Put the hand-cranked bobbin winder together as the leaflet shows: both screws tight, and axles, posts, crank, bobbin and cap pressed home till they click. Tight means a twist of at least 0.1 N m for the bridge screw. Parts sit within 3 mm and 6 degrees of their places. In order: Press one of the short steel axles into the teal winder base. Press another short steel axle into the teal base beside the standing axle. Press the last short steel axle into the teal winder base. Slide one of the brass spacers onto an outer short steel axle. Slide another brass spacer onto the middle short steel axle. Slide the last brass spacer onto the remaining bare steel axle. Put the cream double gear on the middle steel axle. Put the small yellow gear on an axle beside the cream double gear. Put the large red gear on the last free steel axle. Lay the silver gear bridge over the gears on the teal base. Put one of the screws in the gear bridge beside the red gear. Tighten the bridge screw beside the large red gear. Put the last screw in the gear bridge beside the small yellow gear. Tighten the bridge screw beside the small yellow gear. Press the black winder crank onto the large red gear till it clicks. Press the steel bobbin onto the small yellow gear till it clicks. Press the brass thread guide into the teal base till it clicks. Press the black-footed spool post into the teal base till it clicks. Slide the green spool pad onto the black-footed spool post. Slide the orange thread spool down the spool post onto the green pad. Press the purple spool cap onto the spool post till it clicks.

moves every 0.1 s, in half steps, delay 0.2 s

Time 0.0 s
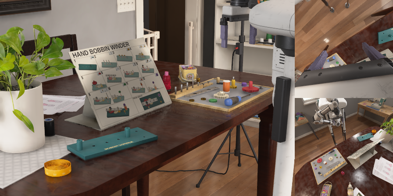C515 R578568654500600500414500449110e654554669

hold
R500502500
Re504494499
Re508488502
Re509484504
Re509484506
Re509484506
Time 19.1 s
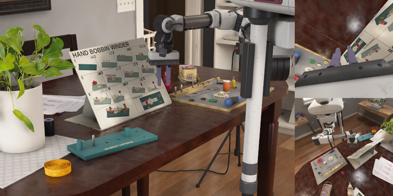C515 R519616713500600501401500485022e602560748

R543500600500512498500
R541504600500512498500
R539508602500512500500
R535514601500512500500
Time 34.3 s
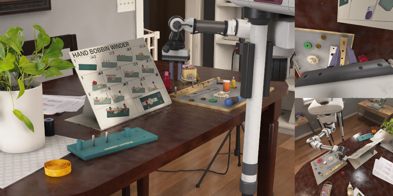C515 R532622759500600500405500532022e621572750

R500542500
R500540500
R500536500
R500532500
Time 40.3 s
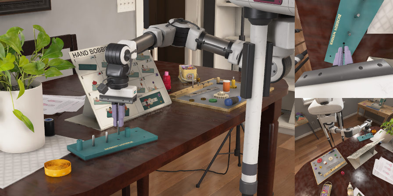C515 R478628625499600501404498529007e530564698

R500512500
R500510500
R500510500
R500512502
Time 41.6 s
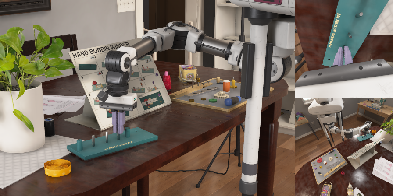C515 R477635625499600501404498529007e529567698

R500522500
hold
hold
hold
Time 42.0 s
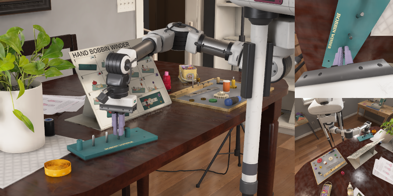C515 R477636625498600501404498529007e529567698

R500506502
R500502502500500498511
R500500502
hold
hold
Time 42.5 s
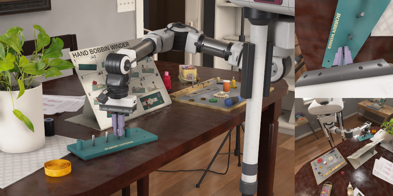C515 R477636625499600501404499529007e529567698

hold
hold
R502474500
R507450505500502500518
R525442527500508500500
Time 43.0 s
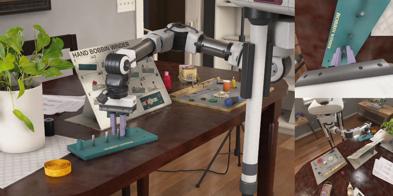C515 R477635625499600502404499529018e529566698

R544450554500516500500
R557460571500522500500
R566468578500524500500
R570472579500524498500e563500582
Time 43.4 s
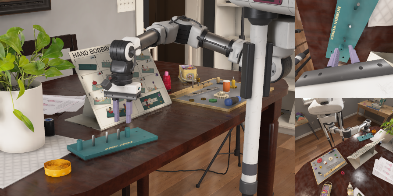C515 R484624633499600501407498537036e537559709

R569474581500526498500e565512580
R567480583500526498500e573502574
R569484583500526498500
R571490582500526498500
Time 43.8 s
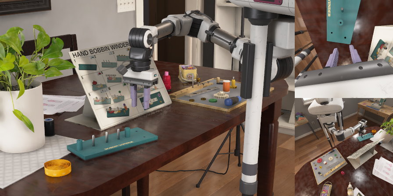C515 R499618650499600502416498554036e552558726

R571496584500526500500
R571500584500526498500
R571502584500526498500
R571502584500526498500
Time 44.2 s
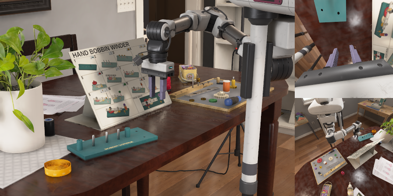C515 R514616668499600502428498569036e573557739

R571500584500528498500
R569500583500526500500
R569502583500526500500
R571500584500526498500
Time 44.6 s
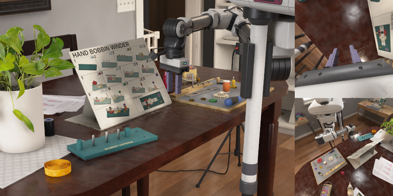C515 R529616686500600502443499582036e599558747

R571500584500526498500e622526502
R569500583500526500500e622522490
R569500583500526500500e621506475
R571502584500526498500e615504468
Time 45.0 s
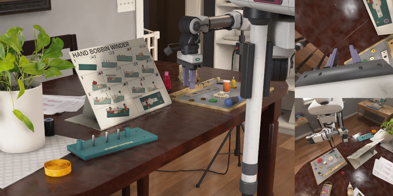C515 R544616704500600501460499592036e626563747

R569504583500526498500
R569508583500526500500
R569510583500526500500
R569510583500526498500
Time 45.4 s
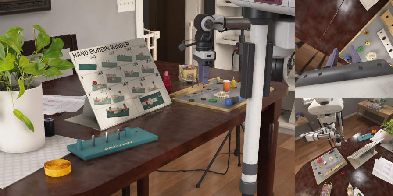C515 R560616722500600501479499598036e650566740

R569510583500526498500
R569510583500526500500
R569512583500526500500
R569510583502526498500
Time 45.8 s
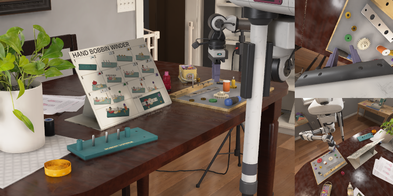C515 R575619740500600500498500600036e665570731

R569510581502526498500
R569510581500526500500
R571512584500526500500
R569512583502526500500
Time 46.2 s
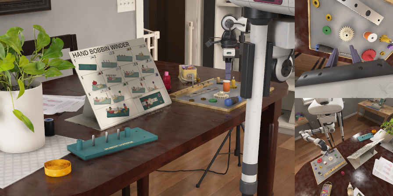C515 R590621758500600500518500598036e673573724

R569510583502526500500
R569510583500526498500
R567510583500526498500
R564512578502524500500
